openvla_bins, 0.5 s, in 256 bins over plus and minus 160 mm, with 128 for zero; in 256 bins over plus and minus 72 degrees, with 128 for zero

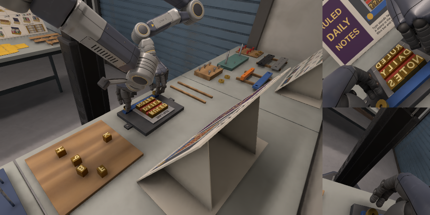R -134 -10 688, -10 75 65, -48 -61 63, 29, tips 15 25 124, 23 69 125, 7 69 126, -10 41 66, -21 39 60. L -27 -76 787, -1 85 53, -63 -41 66, 30, tips 15 -25 124, 23 -69 125, 6 -70 125, -10 -41 66, -21 -39 59. Base. Camera 1305, 5 -81 -59

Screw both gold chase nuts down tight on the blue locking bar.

128 135 133 130 91 101 79 128 128 128 128 128 128 128 128 128 128 128 128 128 128 128 126 135 134 131 90 101 79 128 128 128 128 128 128 128 128 128 128 128 128 128 128 128 128 128 128
